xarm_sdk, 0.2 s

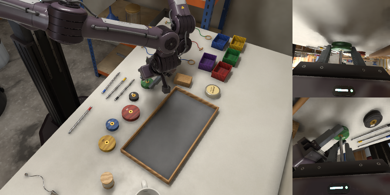R 429 130 863, -52 26 -82, -45 -89 0, 20. L 423 133 819, -27 -75 -60, 94 -34 0, 54. Camera 846 -446 1571, -38 51 -77, 81 59 0
right.set_servo_cartesian([428.7, 129.5, 862.7, 179.9, 35.2, -26.7])
right.set_gripper_position(152)
left.set_servo_cartesian([423.1, 133.2, 818.6, -179.9, 53.0, 70.3])
left.set_gripper_position(418)

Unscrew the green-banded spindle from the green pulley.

right.set_servo_cartesian([427.4, 129.5, 861.6, 179.8, 35.2, -30.0])
left.set_servo_cartesian([422.9, 133.2, 818.6, -179.8, 53.0, 70.3])
left.set_gripper_position(344)
